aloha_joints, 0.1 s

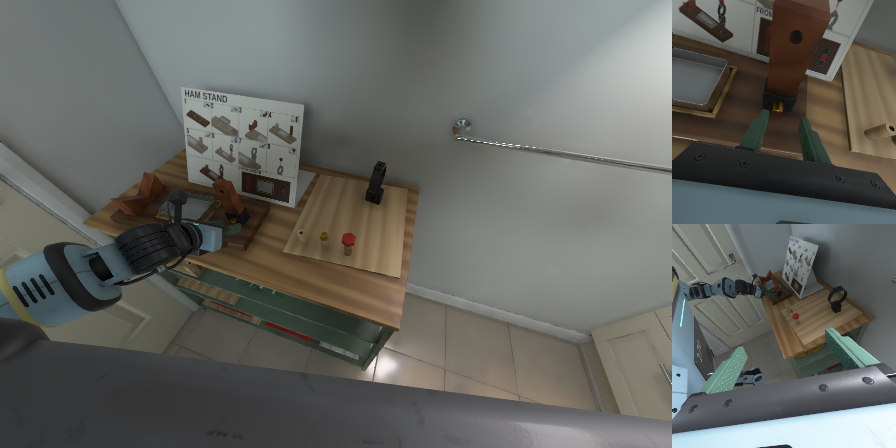R joints 33 57 43 130 -56 91 -14, 328 -319 370, 36 82 -45, 90 -43 -6, 110. L joints 42 67 -37 123 -155 49 51, 522 333 71, 77 -11 -63, -14 -99 0, 42. Torso joints 425. Base. Camera 180 9 529, 64 7 -77, 11 -99 0
[0.735, 1.176, -0.644, 2.153, -2.709, 0.859, 0.898, 0.38, 0.568, 0.994, 0.749, 2.273, -0.979, 1.583, -0.240, 1.00, 0.425, 0.000, 0.000, 0.000]

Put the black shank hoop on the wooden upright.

[0.775, 1.127, -0.654, 2.235, -2.703, 0.992, 0.890, 0.47, 0.568, 0.994, 0.748, 2.272, -0.979, 1.582, -0.241, 1.00, 0.425, 0.000, 0.000, 0.000]
